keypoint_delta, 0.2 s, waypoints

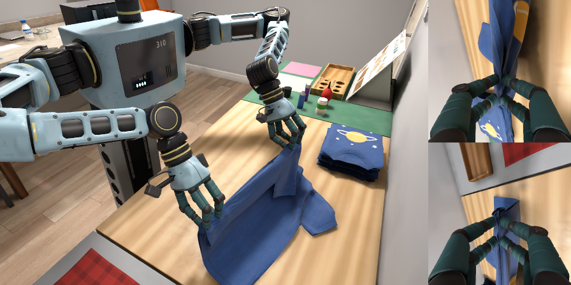R -12 446 354, 42 82 -38, -61 57 55, 1, tips 18 -10 130, 19 7 128, -19 7 129, -19 -9 129. L 223 447 616, 42 82 -38, -61 57 56, 0, tips 18 9 129, 19 -7 128, -19 -9 130, -19 7 129. Base. Camera 584, 0 58 81, 100 0 0

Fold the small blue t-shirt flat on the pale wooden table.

R473540524489511510494504505t500524486i500468477m500467475r500534474 L470542527497502503498503502t500477486i500533476m500534474r500467475 B500500500
